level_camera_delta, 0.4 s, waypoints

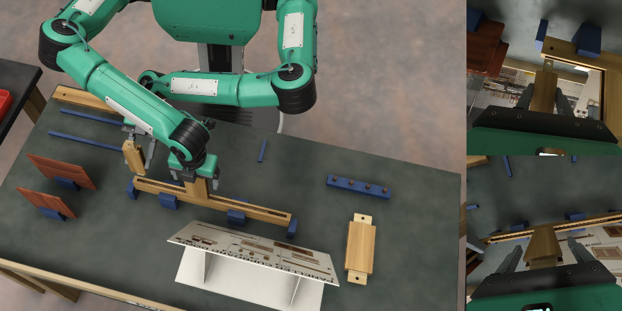R -101 1051 488, 0 100 0, 97 1 -26, 95. L -260 1066 548, -24 55 -80, 97 6 -25, 44. Base. Camera 1244, -1 88 47, 100 1 0

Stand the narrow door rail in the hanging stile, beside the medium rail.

R501500499 L494502492495502495490 B500500499
